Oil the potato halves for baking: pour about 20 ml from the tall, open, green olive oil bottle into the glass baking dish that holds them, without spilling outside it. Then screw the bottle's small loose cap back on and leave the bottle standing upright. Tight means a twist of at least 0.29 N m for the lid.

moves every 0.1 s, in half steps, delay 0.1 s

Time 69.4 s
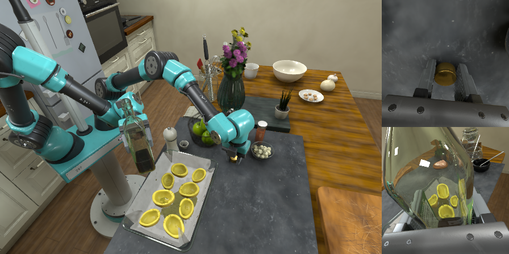C542 R455616357532514406405500467062 L537669385500600500586500448032

hold
hold
hold
hold
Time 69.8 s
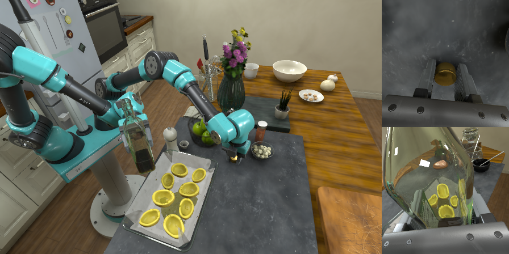C542 R455616357532514406405500467062 L537669385500600500586500448032

hold
hold
hold
hold
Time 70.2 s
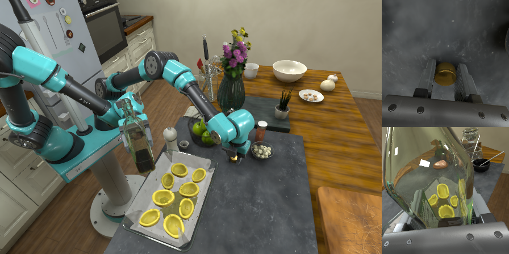C542 R455616357532514406405500467062 L537669385500600500586500448032

hold
hold
hold
hold
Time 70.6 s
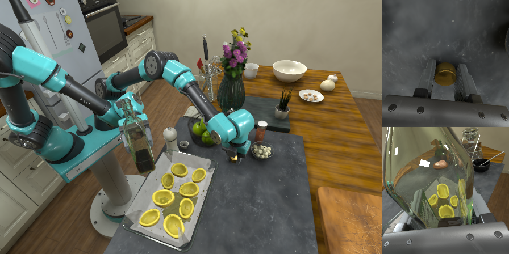C542 R455616357532514406405500467062 L537669385500600500586500448032

hold
L500478500
L498452499500494500500
L493422498497476497500
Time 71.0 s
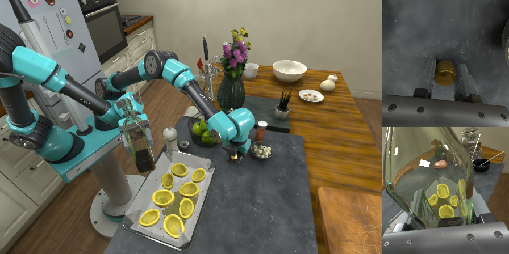C542 R455616357532514406405500467062 L537665385500600500586500449032

L491404496495456495500
L486396495492440492500
L484402494487430491500
L479402493485426492500
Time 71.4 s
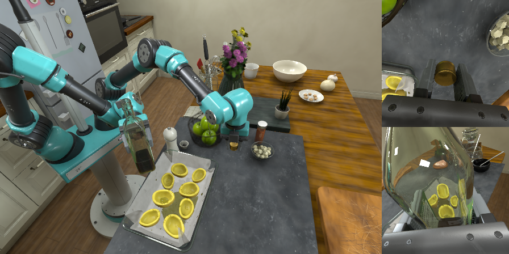C542 R455616357532514406405500467062 L535645384506600496598494483032

L475404492484428494500
L471406491482428495500
L468404490478428496500
L463408487479428499500
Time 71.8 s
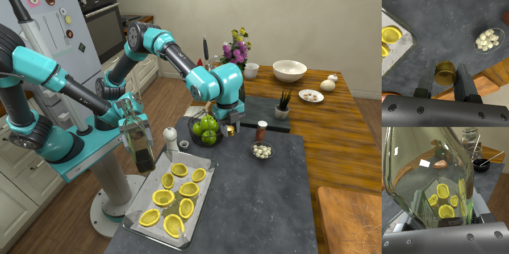C542 R455616357532514406405500467062 L529624383515598488592490539032

L459410488478428504500
L455412487479428506500
L451412488479430508500
L444416484480428512500
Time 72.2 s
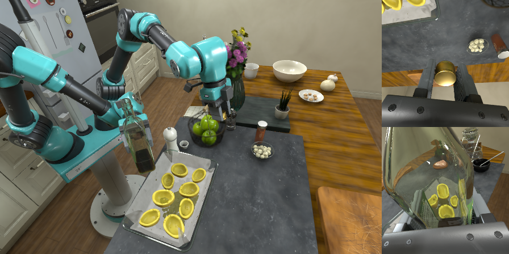C542 R455616357532514406405500467062 L520604380521596482558502581032

L442418485481428515500
L438422484484430517500
L433426483487430520500
L428430480489428522500
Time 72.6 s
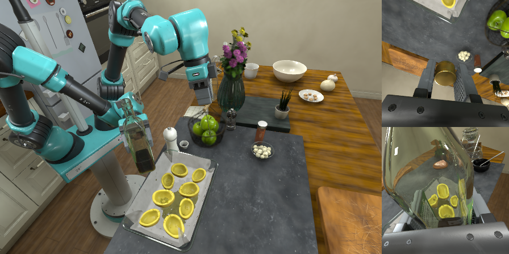C542 R455616357532514406405500467062 L506586377520596481507518598032

L426434481494428522500
L422440480496428522500
L420448478498428521500
L413456476502428522500
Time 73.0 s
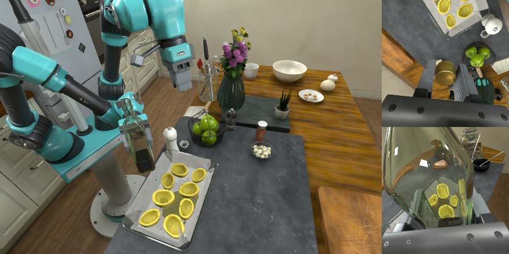C542 R455616357532514406405500467062 L489572372514598485452520586032

L410464475506428521500
L406472476507428519500
L406480476509428516500
L415488476508434512500
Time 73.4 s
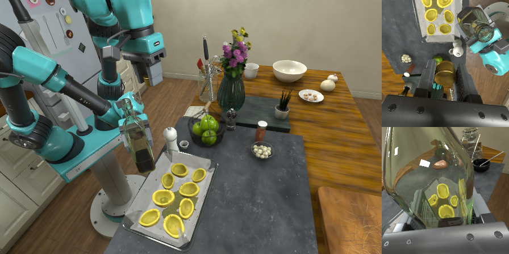C542 R455616357532514406405500467062 L469565367505600494413507548032

L428496478508444508500
L444502484506458507500
L459504488503470503500
L482502495501484502500
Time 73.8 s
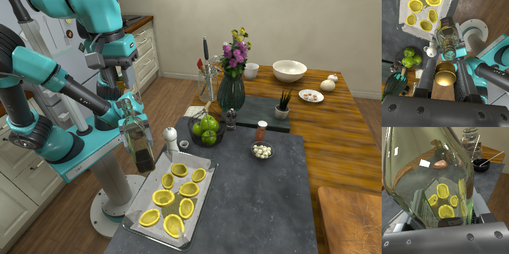C542 R455616357532514406405500467062 L455564363500600500401500512032

hold
L502500499500500500500
L500498500
hold
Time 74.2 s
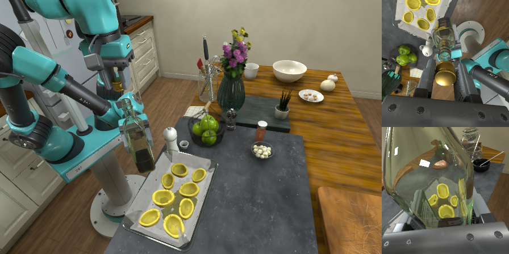C542 R455616357532514406405500467062 L453564362500600500400500507032

hold
hold
hold
hold
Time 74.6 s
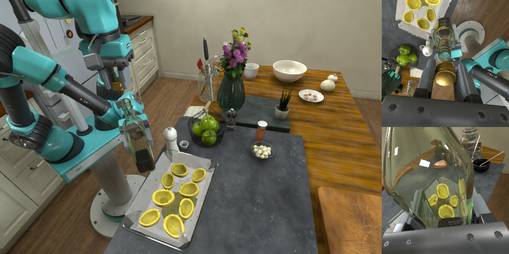C542 R455616357532514406405500467062 L453564362500600500400500508032

hold
hold
hold
hold
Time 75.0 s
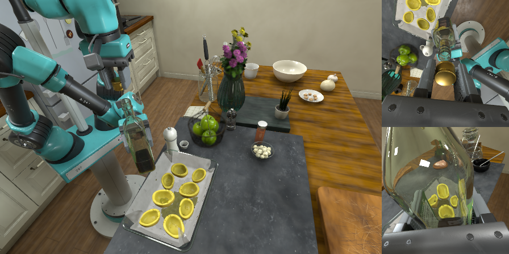C542 R455616357532514406405500467062 L453564362500600500400500508032

hold
hold
hold
hold
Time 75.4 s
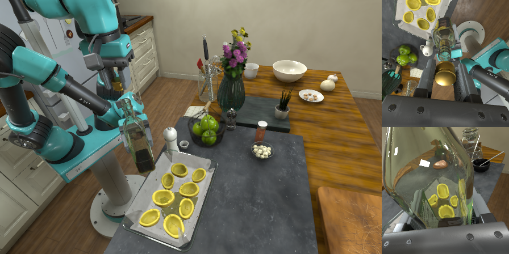C542 R455616357532514406405500467062 L453564362500600500400500508032

hold
hold
hold
hold
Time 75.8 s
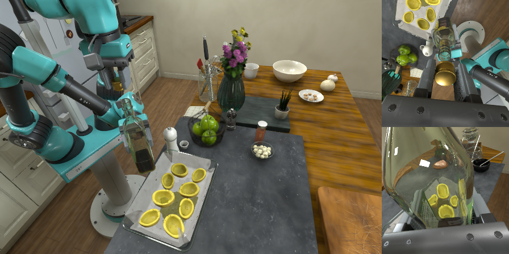C542 R455616357532514406405500467062 L453564362500600500400500508032

hold
hold
hold
hold
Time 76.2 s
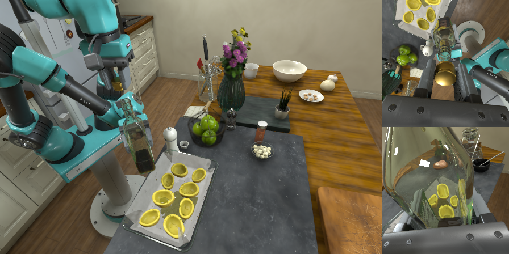C542 R455616357532514406405500467062 L453564362500600500400500508032

hold
hold
hold
hold
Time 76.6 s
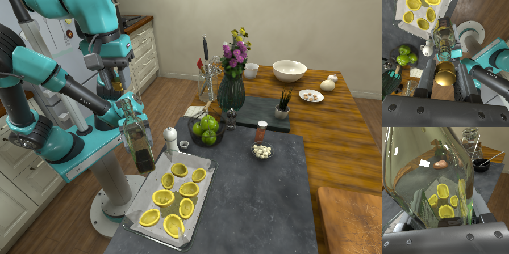C542 R455616357532514406405500467062 L453564362500600500400500508032

hold
hold
hold
hold
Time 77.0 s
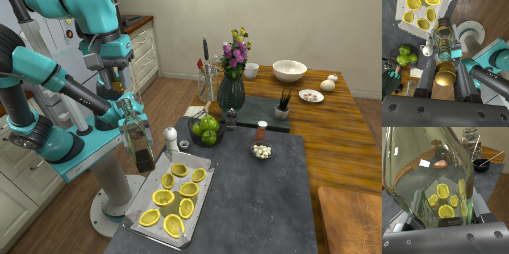C542 R455616357532514406405500467062 L453564362500600500400500508032

hold
hold
hold
hold
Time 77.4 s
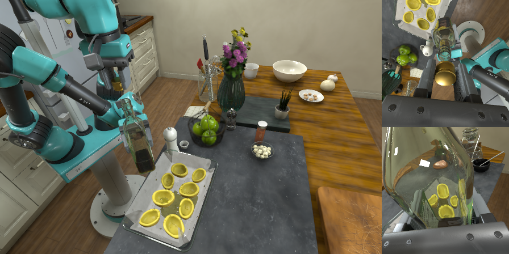C542 R455616357532514406405500467062 L453564362500600500400500508032

hold
hold
hold
hold
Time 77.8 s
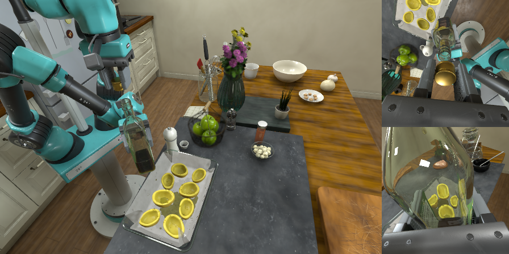C542 R455616357532514406405500467062 L453564362500600500400500508032

hold
hold
hold
hold
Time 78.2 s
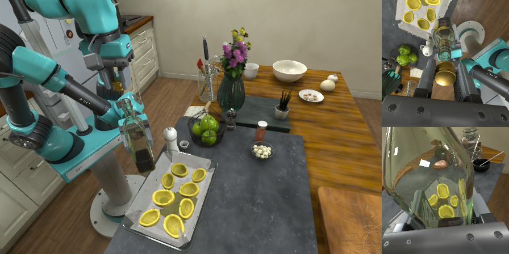C542 R455616357532514406405500467062 L453564362500600500400500508032

hold
hold
hold
hold
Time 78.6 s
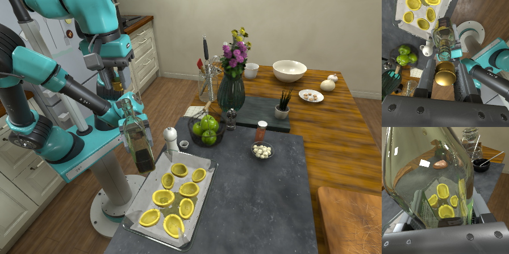C542 R455616357532514406405500467062 L453564362500600500400500508032

hold
hold
hold
hold
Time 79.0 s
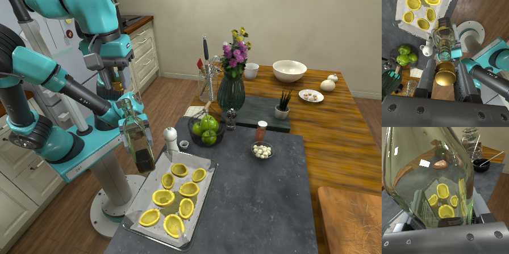C542 R455616357532514406405500467062 L453564362500600500400500508032

hold
hold
hold
hold
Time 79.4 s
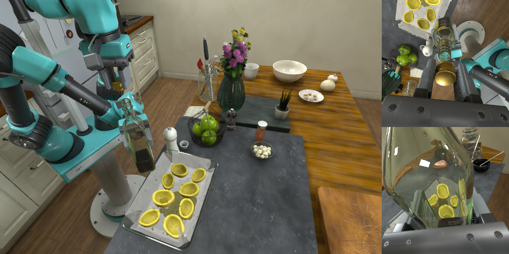C542 R455616357532514406405500467062 L453564362500600500400500508032

hold
hold
hold
hold
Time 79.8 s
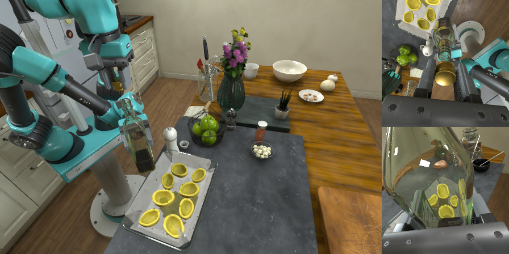C542 R455616357532514406405500467062 L453564362500600500400500508032

hold
hold
hold
hold
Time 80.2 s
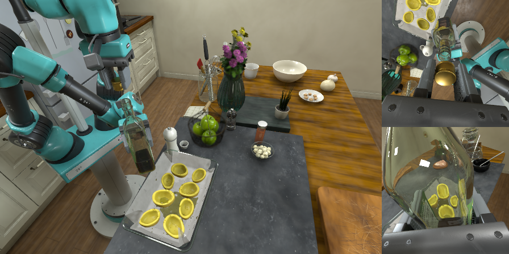C542 R455616357532514406405500467062 L453564362500600500400500508032

hold
hold
hold
hold
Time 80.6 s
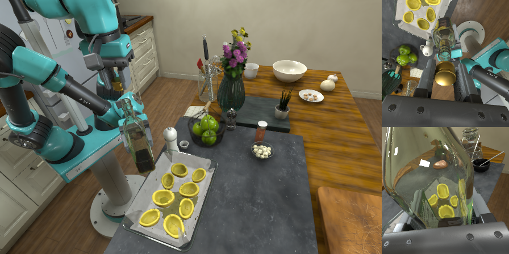C542 R455616357532514406405500467062 L453564362500600500400500508032

hold
hold
hold
hold
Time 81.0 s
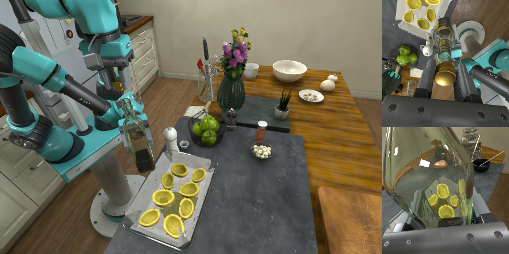C542 R455616357532514406405500467062 L453564362500600500400500508032

hold
hold
hold
hold
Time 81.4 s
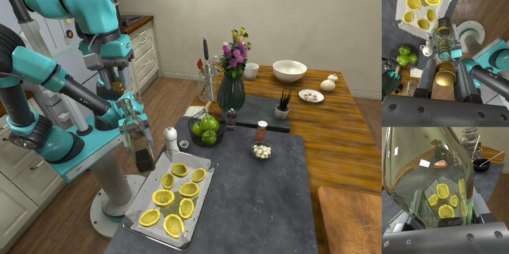C542 R455616357532514406405500467062 L453564362500600500400500508032

hold
hold
hold
hold
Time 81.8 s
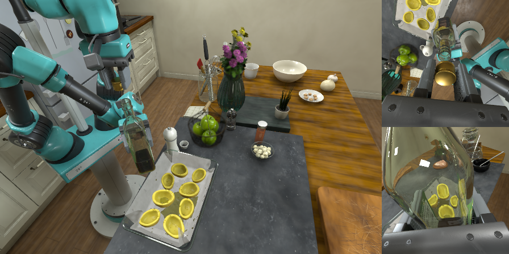C542 R455616357532514406405500467062 L453564362500600500400500508032

L501508502
L501518504
L502526506
L500532506
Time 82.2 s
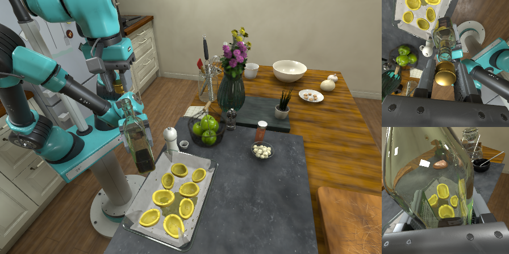C542 R455616357532514406405500467062 L453567363500600500400500508032

L499532504
L501528502
L500520500
L500514500
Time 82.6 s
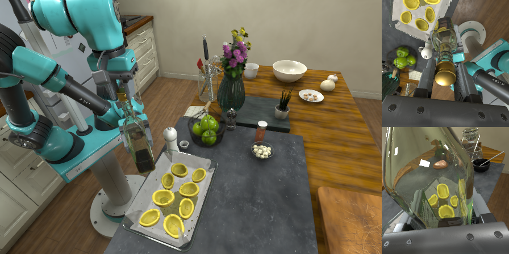C542 R455616357532514406405500467062 L454573363500600500400500508032

hold
hold
L500500500
hold
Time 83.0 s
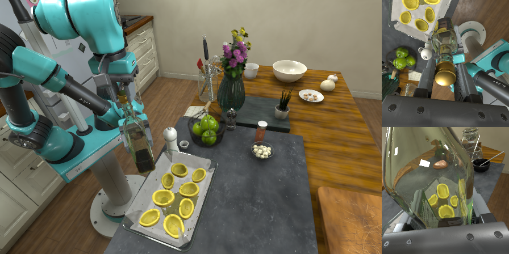C542 R455616357532514406405500467062 L453574363500600500400500508032

hold
hold
hold
hold
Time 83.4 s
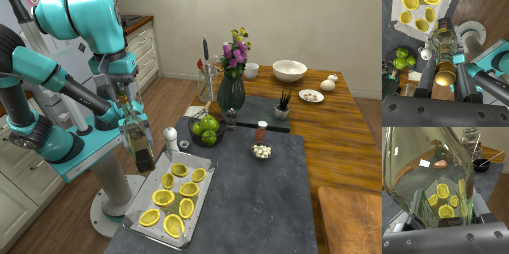C542 R455616357532514406405500467062 L454574363500600500400500508032

hold
hold
hold
hold
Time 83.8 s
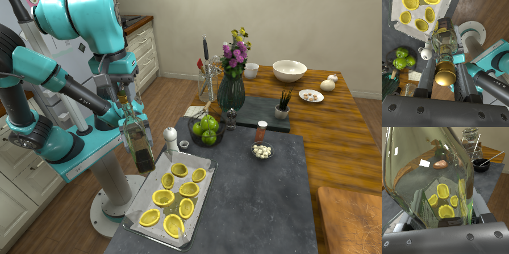C542 R455616357532514406405500467062 L454574363500600500400500508032

hold
L500502500
L500504500
L500506500
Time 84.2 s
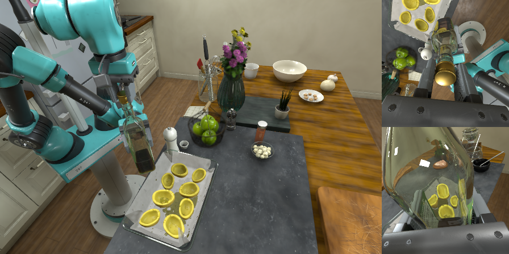C542 R455616357532514406405500467062 L453575363500600500400500508032

L500506500
L500504500
L500504500
L500506500
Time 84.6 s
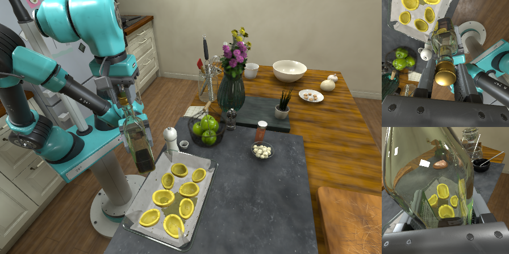C542 R455616357532514406405500467062 L453576363500600500400500508032

L500506500
L500504500
L500504500
L501506502
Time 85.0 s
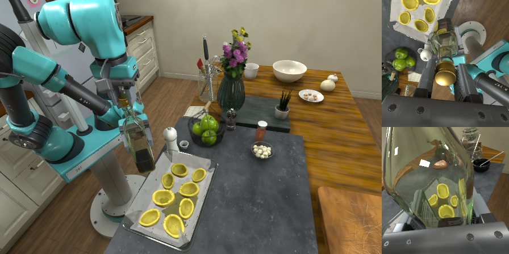C542 R455616357532514406405500467062 L453577363500600500400500508032

L501506502
L500504500
L499504498
L500506500
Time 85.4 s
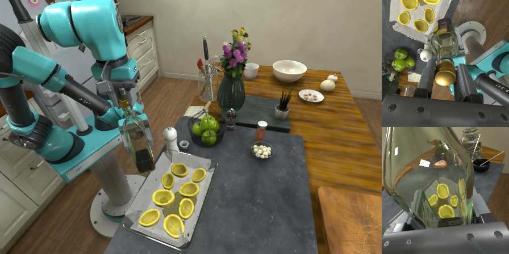C542 R455616357532514406405500467062 L454578363500600500400500508032

L500506500
hold
hold
hold
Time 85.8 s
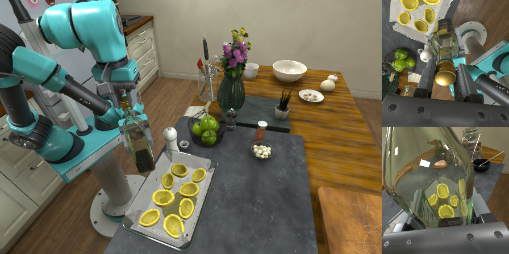C542 R455616357532514406405500467062 L454579363500600500400500508032

hold
hold
hold
hold
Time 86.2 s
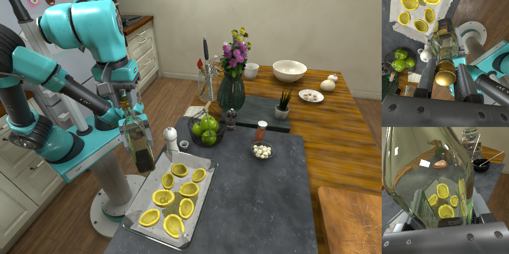C542 R455616357532514406405500467062 L454579363500600500400500508032

hold
hold
hold
hold
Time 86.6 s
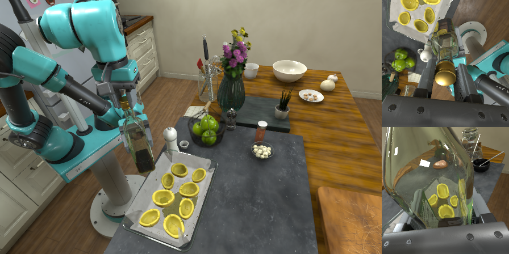C542 R455616357532514406405500467062 L454579363500600500400500508032

L500502500500542500500
L500504500500586500500
L500504500501602502500
L500504500501604502500
